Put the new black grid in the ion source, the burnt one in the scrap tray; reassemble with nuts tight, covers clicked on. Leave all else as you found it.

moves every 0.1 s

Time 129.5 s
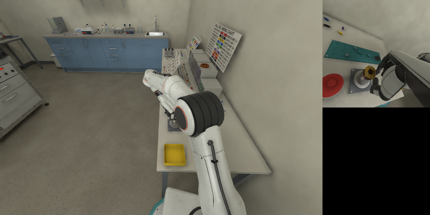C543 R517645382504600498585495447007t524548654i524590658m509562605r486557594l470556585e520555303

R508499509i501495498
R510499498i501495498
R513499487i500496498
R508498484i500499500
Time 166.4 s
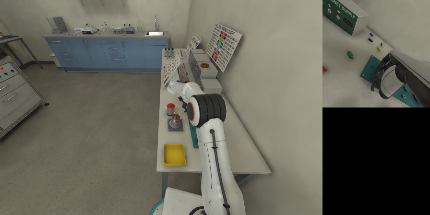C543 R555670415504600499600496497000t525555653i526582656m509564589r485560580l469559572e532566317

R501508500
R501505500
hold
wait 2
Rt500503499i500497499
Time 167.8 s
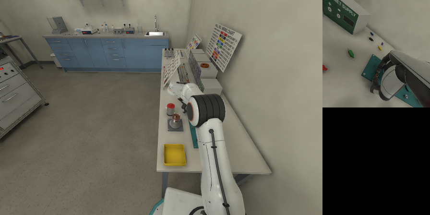C543 R555672415504600499600496497005t524549654i526586656m509563592r486559582l468559573e532567317

Rt500498501m500500509r501497506l501498505
Rm500500508r500499507l501498508
Rm500500503r500499506
R501495499i499500500m500500503r500501505l501499505
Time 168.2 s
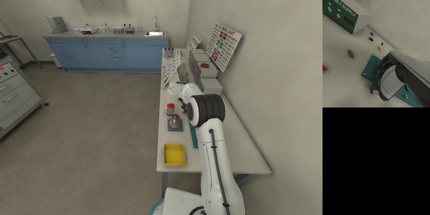C543 R555672416504600499600496497006t524547654i526587656m509563602r486557591l469556582e532567317

R501489499t500499500m500499502l501500502
R499483497501501500500m500500502
R495479493500503500500m500500502r500500501
R490473489500506500500m500500502
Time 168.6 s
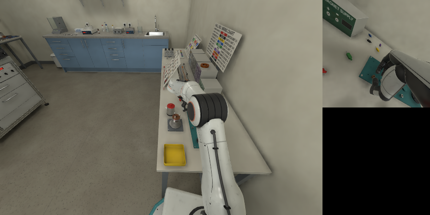C543 R554666414504600500600496495007t524546654i525587656m509562604r486557593l470555584e532564315

R486464485500509500500
R482458480500511500500
R478457476499512500500
R472461471499513501500
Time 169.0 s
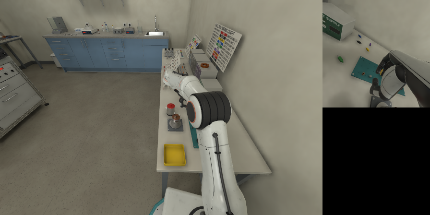C543 R546649407504600500598496480007t524546654i525587656m509562605r486557593l470555584e529559310

R467470466499514501500
R464481463498514500500
R462491461498514500500
R464498463498513500500
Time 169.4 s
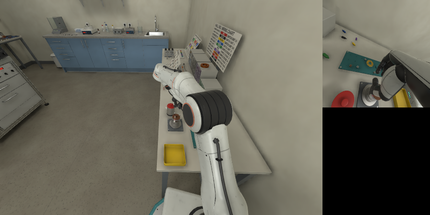C543 R530639392504600500592496460007t524546654i525587656m509562605r486557593l470555584e525554303

R470502468498511501500
R478506476498508501500
R486508484499505501500
R492512490499503501500
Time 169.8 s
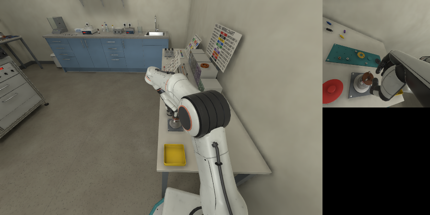C543 R520642381504600499586496449007t524546654i525587656m509562605r486557593l470555584e522553301

R497514495499502500500
R499516497
R500515498
R501511499500500501500
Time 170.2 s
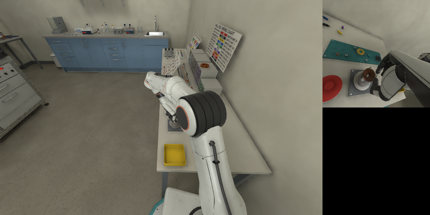C543 R519649380504600498585495448007t524546654i525587656m509562605r486557593l470555584e521555302

hold
hold
Ri500500501
hold
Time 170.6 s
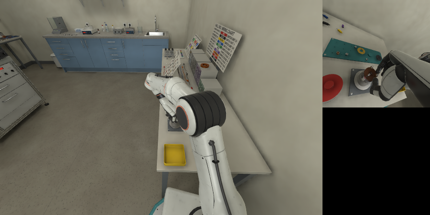C543 R519650380504600498585496447007t524546654i525587656m509562605r486557593l470555584e521555302

hold
Rt500500501
hold
Rt500504500i500497500
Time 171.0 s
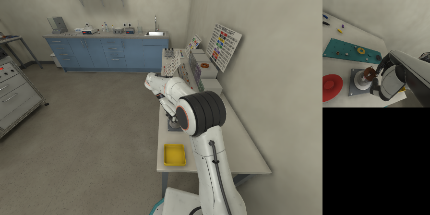C543 R519650380504600498585496447006t524546655i525587656m509562605r486557593l470555584e521555302

Rt500505500i500495500
hold
Rt500503500i500495500
Rt500503500i501495500
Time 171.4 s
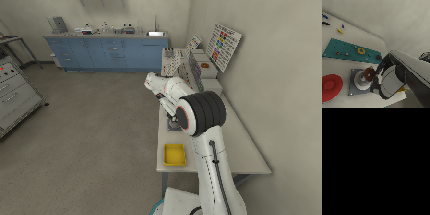C543 R519650380504600498585496447000t524551655i525583656m509562605r486557593l470555584e521555302

hold
Rt500499499i500499499
Rt500502498i500496498m500500498r500500498l500500499
Rt501505497i501494497m500499495r500500496l501500496
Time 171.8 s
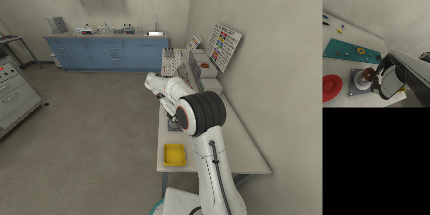C543 R519650380504600498585496447000t524551654i526582656m509562605r486557593l470556584e521555302

Rt501506497i501493497
Rm500500495r500500496l501501496
Rt501504499i501496499m500500495r499500496l501501496
Rt501505499i501495498r499500496
